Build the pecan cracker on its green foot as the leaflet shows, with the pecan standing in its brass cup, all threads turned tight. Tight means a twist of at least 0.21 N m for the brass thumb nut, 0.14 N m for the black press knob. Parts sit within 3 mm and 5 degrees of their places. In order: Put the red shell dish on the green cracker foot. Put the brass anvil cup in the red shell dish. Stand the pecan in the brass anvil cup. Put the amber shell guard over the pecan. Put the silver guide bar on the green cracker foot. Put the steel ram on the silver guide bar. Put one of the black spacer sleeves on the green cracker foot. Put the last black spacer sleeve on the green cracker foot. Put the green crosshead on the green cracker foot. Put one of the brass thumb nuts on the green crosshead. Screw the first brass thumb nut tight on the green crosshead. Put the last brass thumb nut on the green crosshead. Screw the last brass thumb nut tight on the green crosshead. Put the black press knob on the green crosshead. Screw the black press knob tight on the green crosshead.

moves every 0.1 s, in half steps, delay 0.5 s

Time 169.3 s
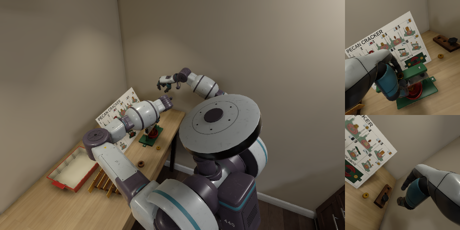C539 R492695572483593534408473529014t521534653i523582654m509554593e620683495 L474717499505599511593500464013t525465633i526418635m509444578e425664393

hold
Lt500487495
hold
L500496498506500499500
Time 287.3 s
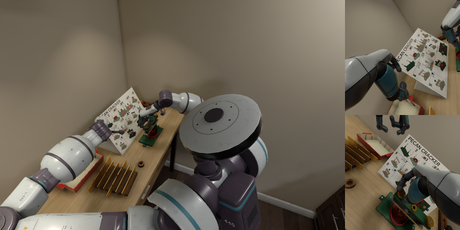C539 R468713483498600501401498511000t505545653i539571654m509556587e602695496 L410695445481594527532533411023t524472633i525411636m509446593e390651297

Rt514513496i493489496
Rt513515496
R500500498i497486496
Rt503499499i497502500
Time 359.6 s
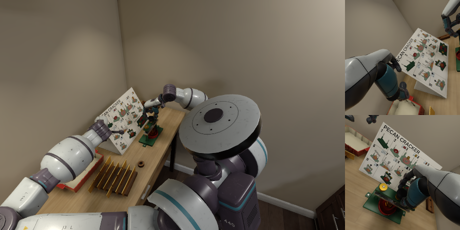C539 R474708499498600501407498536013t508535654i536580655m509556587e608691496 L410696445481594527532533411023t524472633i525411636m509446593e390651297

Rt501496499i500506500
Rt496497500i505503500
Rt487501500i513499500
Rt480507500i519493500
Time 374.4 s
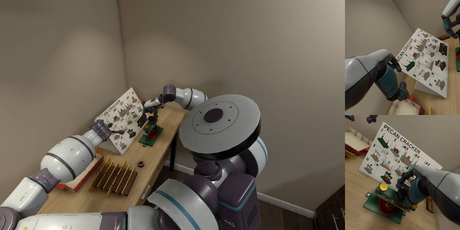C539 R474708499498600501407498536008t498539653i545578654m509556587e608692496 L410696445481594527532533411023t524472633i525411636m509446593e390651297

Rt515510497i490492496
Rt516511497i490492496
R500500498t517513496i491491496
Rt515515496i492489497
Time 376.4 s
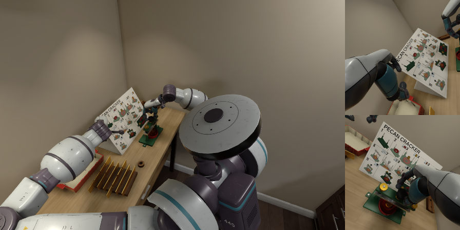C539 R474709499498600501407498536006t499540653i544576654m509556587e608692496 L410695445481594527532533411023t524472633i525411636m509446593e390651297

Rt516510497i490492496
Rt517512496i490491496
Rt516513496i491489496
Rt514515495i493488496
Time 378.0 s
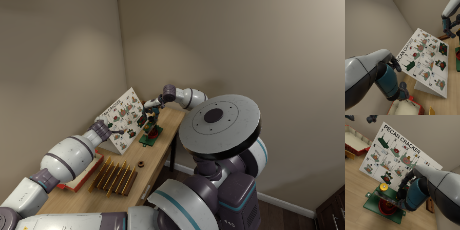C539 R474709499498600501407498536023t510529653i535588654m509556587e608692496 L410696445481594527532533411023t524472633i525411636m509446593e390651297

Rt513509499i493492497
Rt514509499i493492496
Rt514509498i492492496
Rt515510497i491492496
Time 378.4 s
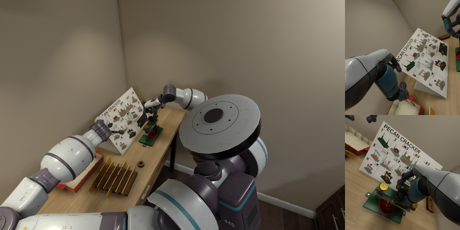C539 R474709499498600501407498536005t500540653i543575654m509556587e608692496 L410695445481594527532533411023t524472633i525411636m509446593e390651297

Rt517511496i491491496
Rt517513496i491490496
Rt515515496i492489496
Rt513516496i494487497
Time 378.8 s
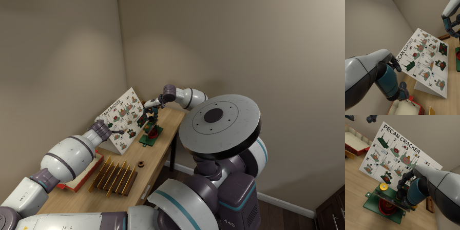C539 R474709499498600501407498536009t504537654i540577654m509556587e608692496 L410696445481594527532533411023t524472633i525411636m509446593e390651297

Rt505500499i496502500
Rt502497499i498505500
Rt500495500i500505500
Rt495497500i505503500
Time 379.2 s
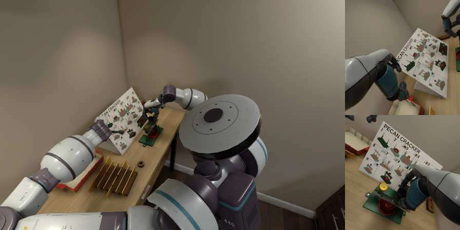C539 R474709499498600501407498536017t516532653i529583654m509556587e608692496 L410696445481594527532532411023t524472633i525411636m509446593e390651297

Rt487501500i513499500
Rt480507500i519493500
Rt481511500i518490500
Rt490512500i510489500
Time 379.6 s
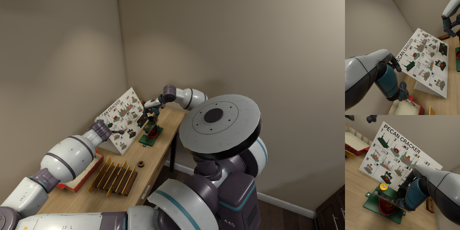C539 R474709499498600501407498536022t522530653i523588654m509556587e608692496 L410695445481594527532533411023t524472633i525411636m509446593e390651297

Rt502513499i500488498
Rt510515499i492485497
Rt512515499i491486496
Rt513509500i493492497
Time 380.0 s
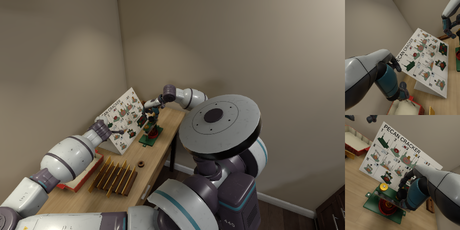C539 R474709499498600501407498536020t505531653i539586655m509556587e608692496 L410696445481594527532533411023t524472633i525411636m509446593e390651297

Rt514508500i493492497
Rt515508499i492493497
Rt516509497i492492496
Rt516511497i491491496
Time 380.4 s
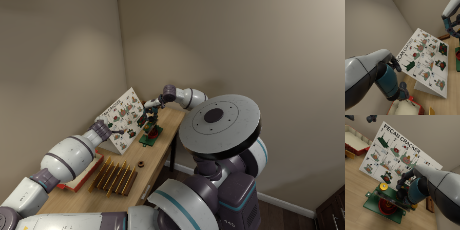C539 R474709499498600501407498536003t501541653i543574654m509556587e608692496 L411695445481594527532533411023t524472633i525411636m509446593e390651297

Rt516512496i491490496
Rt515514496i491489496
Rt514515495i493488496
hold
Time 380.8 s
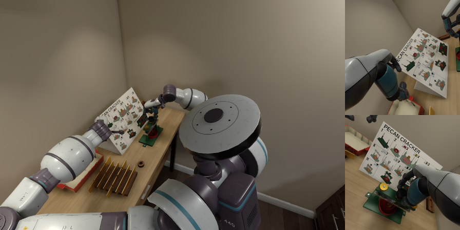C539 R474709499498600501407498536010t506536654i538579655m509556587e608692496 L410695445481594527532533411023t524472633i525411636m509446593e390651297

Rt504498499i498504500
Rt501495500i500506501
Rt497496500i502505500
Rt490499500i509501500
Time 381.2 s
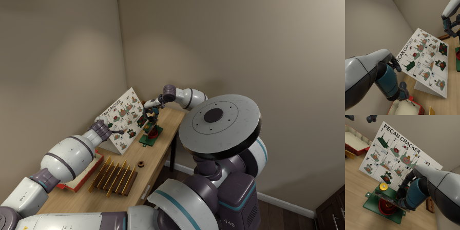C539 R474709499498600501407498536018t517532653i527584654m509556587e608692496 L410696445481594527532532411023t524472633i525411636m509446593e390651297

Rt482505500i517495500
Rt480510500i520491500
Rt486511500i514490500
Rt497512500i503489499
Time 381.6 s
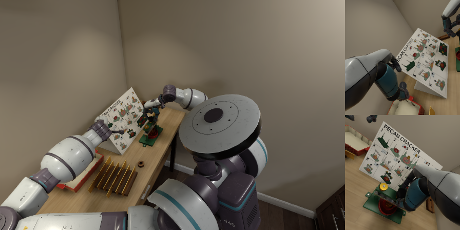C539 R474709499498600501407498536023t522529653i523589655m509556587e608692496 L410695445481594527532533411023t524472633i525411636m509446593e390651297

R500500500t507514499i494486497
Rt512516499i491485496
Rt513510500i493491498
Rt514508500
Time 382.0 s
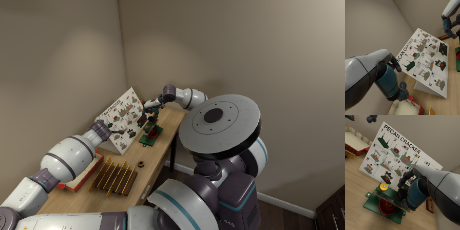C539 R474709499498600501407498536016t502533653i543584655m509556587e608692496 L410696445481594527532533411023t524472633i525411636m509446593e390651297

Rt514509499i493492497
Rt515510498i492492496
Rt516511497i491492496
Rt516512496i490491496
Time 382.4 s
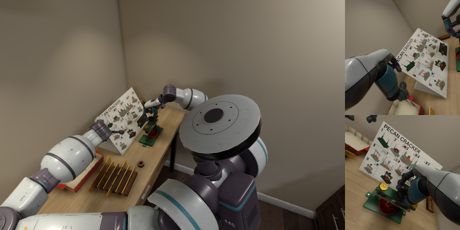C539 R474709499498600501407498536004t501541653i542575654m509556587e608692496 L411695445481594527532533411023t524472633i525411636m509446593e390651297

Rt516513496i491490496
Rt514515495i492488496
Rt512516495
Rt504499499i496503500
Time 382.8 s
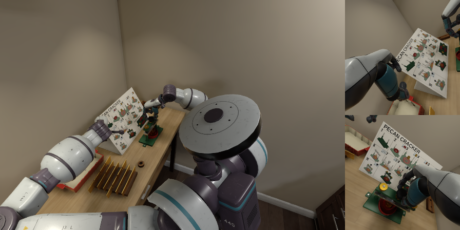C539 R474709499498600501407498536012t507535654i537579655m509556587e608692496 L410696445481594527532533411023t524472633i525411636m509446593e390651297

Rt502496499i499505500
Rt500496500i500506500
Rt494498500i506503500
Rt485502500i514498500
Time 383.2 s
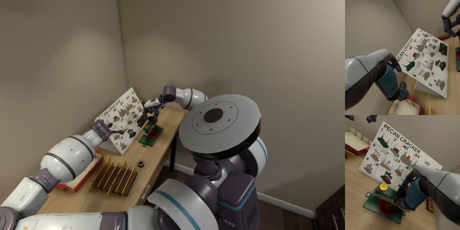C539 R474709499498600501407498536018t519531653i525584654m509556587e608692496 L410696445481594527532532411023t524472633i525411636m509446593e390651297

Rt480508500i520492500
Rt482511500i517489500
Rt492512500i508489499
Rt504514500i498487498
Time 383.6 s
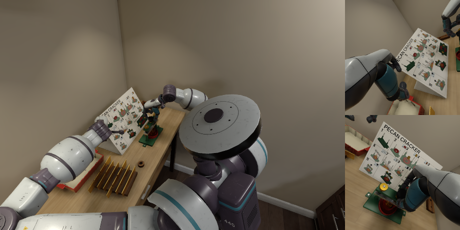C539 R474709499498600501407498536025t521528653i523590654m509556587e608692496 L410695445481594527532533411023t524472633i525411636m509446593e390651297

Rt512515499i492486497
Rt514511500
Rt513509500i493492498
Rt514508499i493492497
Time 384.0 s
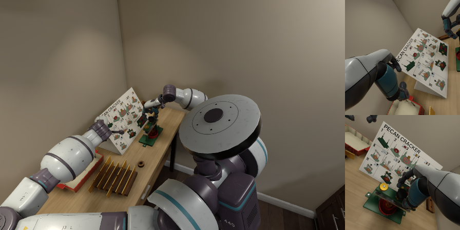C539 R474709499498600501407498536013t499535653i545581654m509556587e608692496 L410696445481594527532533411023t524472633i525411636m509446593e390651297

Rt514509498i492492496
Rt515510497i491492496
Rt516511497i490492496
Rt516513496i490490496
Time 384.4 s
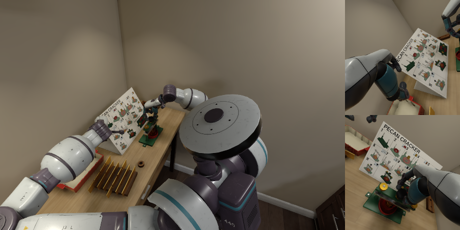C539 R474709499498600501407498536005t502540653i542575654m509556587e608692496 L411695445481594527532533411023t524472633i525411636m509446593e390651297

Rt515514496i492489496
Rt513516496i494487497
Rt506500499i496502500
Rt503497499i498504500
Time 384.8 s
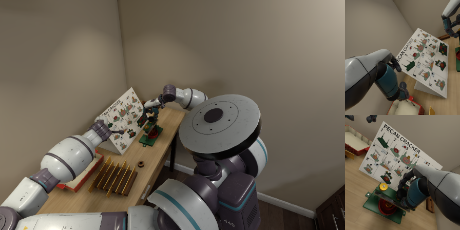C539 R474709499498600501407498536013t508534653i536580654m509556587e608692496 L410696445481594527532533411023t524472633i525411636m509446593e390651297

Rt501496499i500506500
Rt497497500i504504500
R500502500t488500500i511500500
Rt481506500i518494500
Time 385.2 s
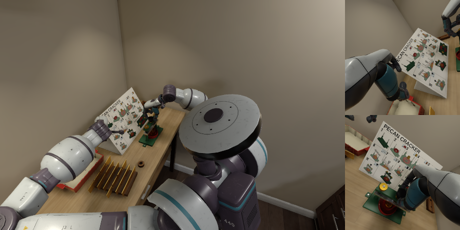C539 R474709499498600501407498536019t520531653i524585654m509556587e608692496 L410696445481594527532532411023t524472633i525411636m509446593e390651297

Rt480511500i519489500
Rt488511500i512489500
Rt499513500i501488499
Rt509515499i493486497
